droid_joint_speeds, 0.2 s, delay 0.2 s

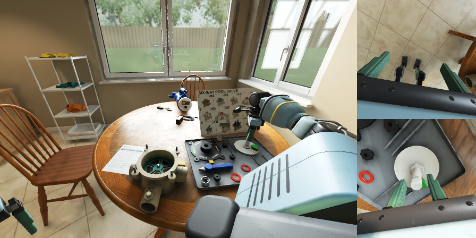R joints -31 72 75 64 78 -96 -56, 217 -807 848, 0 1 -100, 23 -97 -1, 45. L joints 126 14 -85 84 94 -97 70, 538 30 928, 0 0 -100, 0 -100 0, 110. Torso joints 338. Base. Head -56 27. Camera 188 -76 1269, 50 -74 -45, -83 -56 0

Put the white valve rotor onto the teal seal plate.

[0.03, -0.01, -0.15, -0.02, 0.05, 0.12, 0.00, 0.59, 0.00, 0.00, 0.00, 0.00, 0.00, 0.00, 0.00, 0.00, 0.000, 0.000, 0.000, 0.00, 0.00, 0.00]
